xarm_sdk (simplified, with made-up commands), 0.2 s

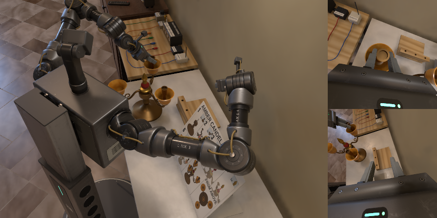R 479 -375 375, 46 59 -67, 79 -62 0, 44. L 549 79 246, 60 -32 -73, -47 -88 1, 31. Base. Camera -403 -797 1215, 53 45 -72, 64 -77 -1
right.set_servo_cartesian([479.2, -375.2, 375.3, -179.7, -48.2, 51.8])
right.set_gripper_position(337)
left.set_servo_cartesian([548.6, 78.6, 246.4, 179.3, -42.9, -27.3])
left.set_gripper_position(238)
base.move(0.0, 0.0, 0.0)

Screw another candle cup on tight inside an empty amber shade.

right.set_servo_cartesian([479.3, -375.2, 375.2, -179.7, -48.2, 51.8])
left.set_servo_cartesian([548.7, 78.5, 243.3, 179.3, -42.9, -27.3])
left.set_gripper_position(0)
base.move(-0.1, 0.0, 0.0)
